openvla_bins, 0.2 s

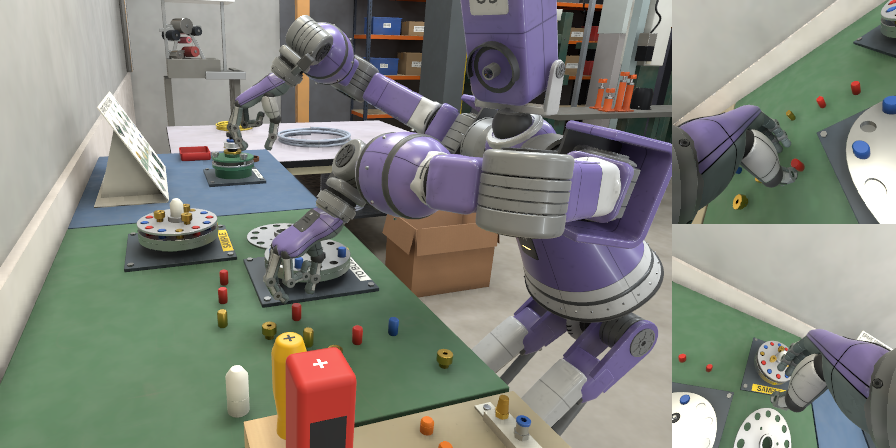R -159 -161 1002, -2 94 34, -100 -2 -1, 33, tips 15 23 124, 23 71 125, 7 71 125, -10 40 66. L -65 105 817, -2 94 34, 89 -14 44, 32, tips 15 -23 124, 24 -71 126, 6 -71 126, -10 -40 66. Base. Camera 436, 2 -94 -34

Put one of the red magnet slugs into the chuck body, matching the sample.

128 128 128 128 128 128 88 128 128 128 128 128 128 128 128 128 128 128 128 128 134 131 128 128 128 68 128 124 128 128 133 128 129 133 128 128 128 128 128 128 128
